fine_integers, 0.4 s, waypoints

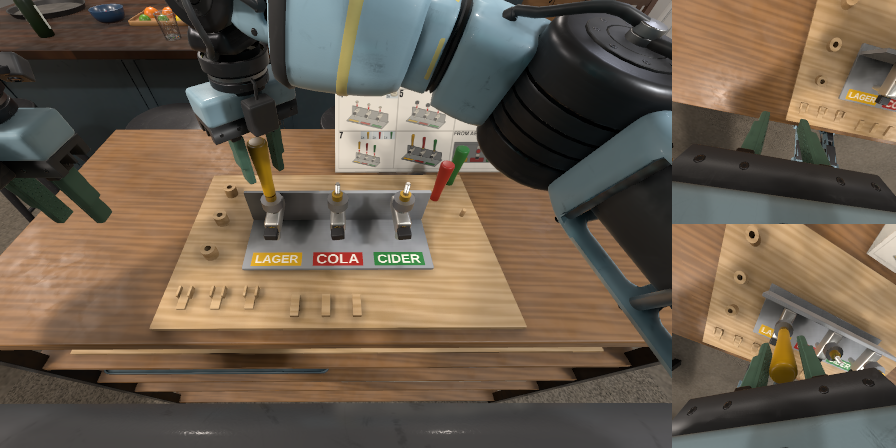R 496 106 185, 0 0 -100, 63 -78 0, 36. L 404 316 191, 0 0 -100, 0 -100 0, 40. Base. Head 0 51. Camera 185 0 437, 63 0 -78, 0 -100 0
49563,10582,18505,-29581,-10493,-6,3616,40443,31626,19145,31390,-17,46,3972,0,0,0,-11,8907

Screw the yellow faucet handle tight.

49565,10581,18505,-27697,-14755,-3,1916,40442,31627,19145,31382,-8,54,3972,4,1,0,-13,8905
